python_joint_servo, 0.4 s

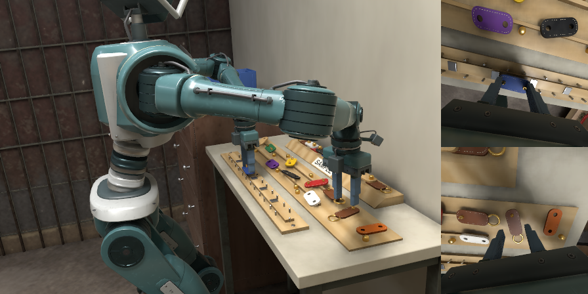R joints 83 49 -99 99 -97 76 34, 464 -235 853, 0 0 -100, 30 -95 0, 42. L joints 86 36 -109 126 -106 74 93, 316 102 848, 0 -2 -100, 1 -100 2, 51. Torso joints 390. Base. Camera -9 -1038 1283, 20 94 -29, 97 -23 -9
right.servo_j([1.444, 0.855, -1.731, 1.731, -1.701, 1.332, 0.594])
right.gripper.move(0.042)
left.servo_j([1.496, 0.624, -1.900, 2.200, -1.850, 1.291, 1.629])
left.gripper.move(0.051)
torso.move(0.390)
base.move(0.000, 0.000, 0.000)

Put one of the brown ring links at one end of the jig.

right.servo_j([1.389, 0.837, -1.750, 1.696, -1.741, 1.277, 0.591])
left.servo_j([1.469, 0.619, -1.908, 2.172, -1.877, 1.278, 1.662])
left.gripper.move(0.049)
